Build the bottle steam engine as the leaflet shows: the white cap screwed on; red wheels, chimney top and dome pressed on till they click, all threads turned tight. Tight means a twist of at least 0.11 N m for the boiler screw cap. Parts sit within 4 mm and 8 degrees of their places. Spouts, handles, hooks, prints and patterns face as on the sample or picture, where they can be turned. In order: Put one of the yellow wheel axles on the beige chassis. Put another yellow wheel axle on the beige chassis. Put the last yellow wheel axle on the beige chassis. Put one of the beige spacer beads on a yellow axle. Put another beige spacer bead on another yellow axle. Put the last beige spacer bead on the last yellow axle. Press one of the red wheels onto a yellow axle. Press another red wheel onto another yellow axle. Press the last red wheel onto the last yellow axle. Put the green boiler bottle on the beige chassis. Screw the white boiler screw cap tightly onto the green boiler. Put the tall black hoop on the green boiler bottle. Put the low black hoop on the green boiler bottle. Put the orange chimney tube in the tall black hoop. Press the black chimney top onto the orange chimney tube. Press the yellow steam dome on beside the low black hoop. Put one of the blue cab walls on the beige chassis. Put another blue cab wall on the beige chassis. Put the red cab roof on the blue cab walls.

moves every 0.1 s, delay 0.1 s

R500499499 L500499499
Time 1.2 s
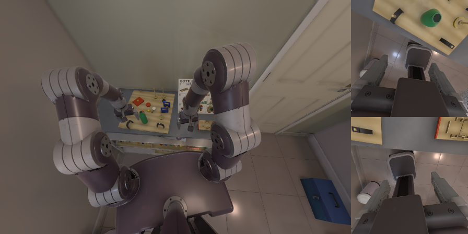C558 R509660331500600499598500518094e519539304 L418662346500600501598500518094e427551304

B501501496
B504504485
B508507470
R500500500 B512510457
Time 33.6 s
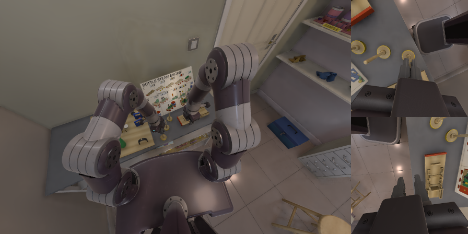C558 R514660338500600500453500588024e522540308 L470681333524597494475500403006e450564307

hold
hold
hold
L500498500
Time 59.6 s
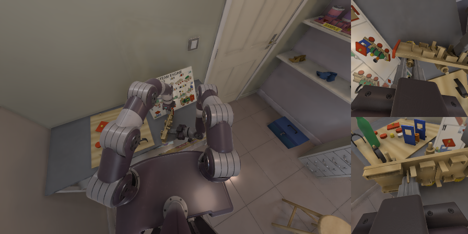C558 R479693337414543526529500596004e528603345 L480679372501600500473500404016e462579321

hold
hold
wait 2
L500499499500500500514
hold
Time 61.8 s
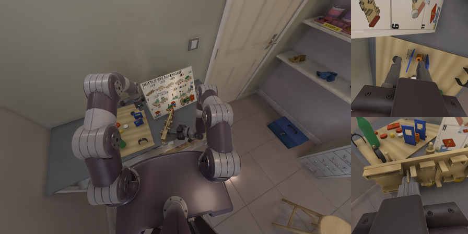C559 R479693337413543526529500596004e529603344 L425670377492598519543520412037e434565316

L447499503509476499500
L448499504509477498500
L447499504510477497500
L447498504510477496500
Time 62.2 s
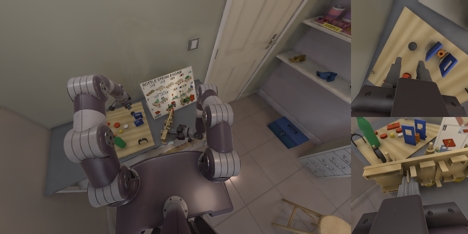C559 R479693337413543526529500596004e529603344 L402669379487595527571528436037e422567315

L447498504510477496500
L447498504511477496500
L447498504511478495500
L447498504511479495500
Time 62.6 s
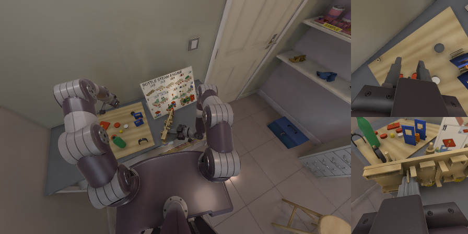C559 R479693337413543526529500596004e529603344 L379669381482592536590530469037e411570313

L447498504511479495500
L448499504511480494500
L448501503511481494500
L452510503511482494500
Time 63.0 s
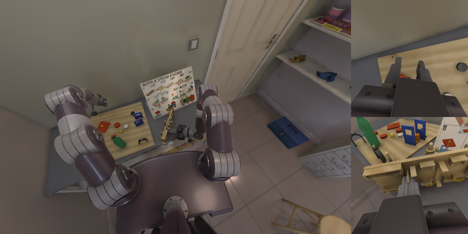C559 R479693337413543526529500596004e529603344 L353669384478586545597521507037e396580311

L458523503511483494500
L468534503510484494500
L480542502510485494500
L491540501509488495500
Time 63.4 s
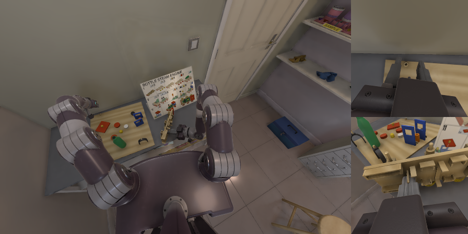C559 R479693337414543526529500596004e529603344 L337678385475582551595510530037e389594311

L497533500507491496500
L501520500504495498500
hold
L503500500
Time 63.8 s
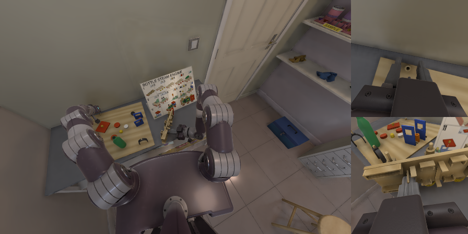C559 R479693337414543526529500596004e529603344 L334693385473579555590500544037e388609310

hold
hold
hold
L500507499500499500500
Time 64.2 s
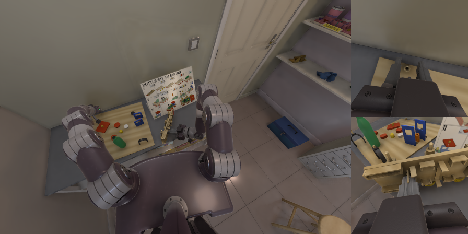C559 R479693337413543526529500596004e529603344 L334693386473579555590500544037e388609310

L500515499
L501516499
L501514499
L501507499
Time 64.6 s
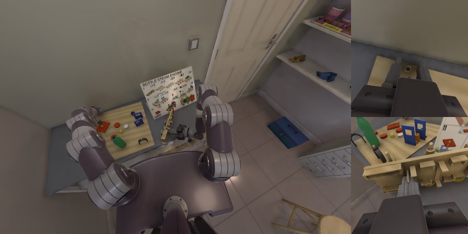C559 R479693337414543526529500596004e529603344 L334699386473579555589500545037e388614310

hold
L501498499501500500500
L501499498501500500463
hold
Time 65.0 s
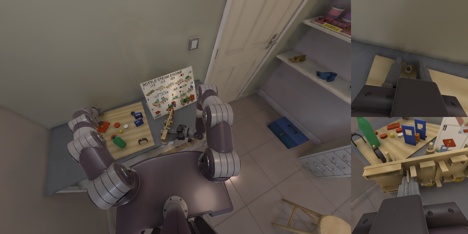C559 R479693337413543526529500596004e529603344 L334701386473579555589500545035e388617310

L501498499
hold
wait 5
L502498498
hold
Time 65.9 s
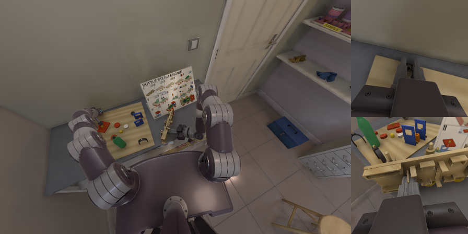C559 R479693337413543526529500596004e529603344 L334701386473579555589500545016e388617310

hold
hold
L501493499
L501487499
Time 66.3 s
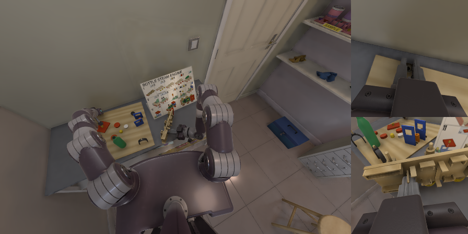C559 R479693337413543526529500596004e529603344 L334700386473579555589500545016e388617310

L502483498498502500500
L506481497496505501500
L519475492494510502500
L534471487491514502500
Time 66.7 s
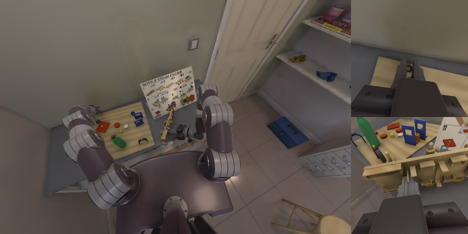C559 R479693337413543526529500596004e529603344 L336693385474580554592503540016e388610310

L545475482489518501500
L551484480488520501500
L553490480488522501500
L553492479488523500500
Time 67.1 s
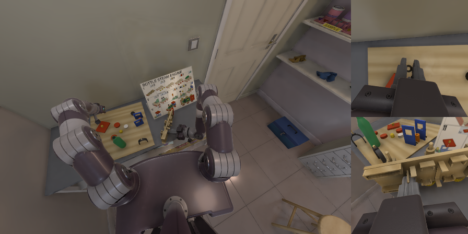C559 R479693337413543526529500596004e529603344 L357684377487588545599511508016e396587309

L553492479489524499500
L554491479490526499500
L553491479491527498500
L553492479491527497500
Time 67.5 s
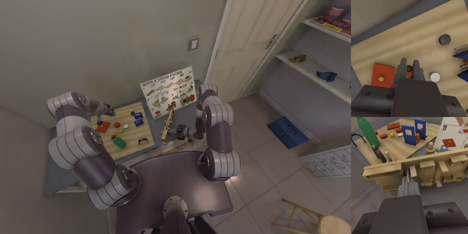C559 R479693337413543526529500596004e529603344 L377681369499594535596510475016e402578308

L554492479492528496500
L554491479494528495500
L554490479495529494500
L553490479496529493500
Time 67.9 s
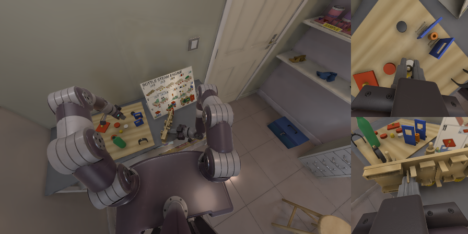C559 R479693337413543526529500596004e529603344 L403677359518596520575500433016e412570307

L553490479497528492500
L553490479498528491500
L553490480500527491500
L554490479501526490500
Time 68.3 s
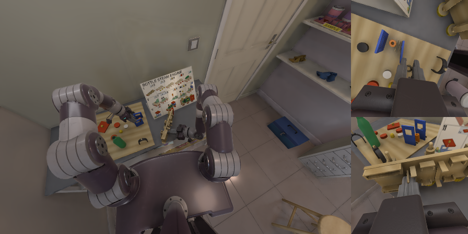C559 R479693337413543526529500596004e529603344 L426673350534594507541492409016e420566305

L553489479502525489500
L552489480502524489500
L553489479503523488500
L552489480504522488500
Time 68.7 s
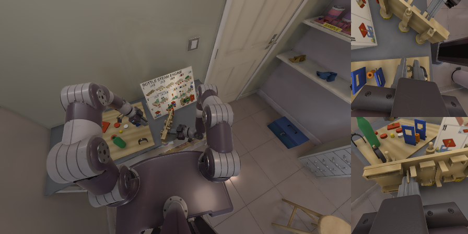C559 R479693337413543526529500596004e529603344 L449669341548588495504492400016e429564304

L552490480504520488500
L549493481504517489500
L537502485504513491500
L523510490503509493500
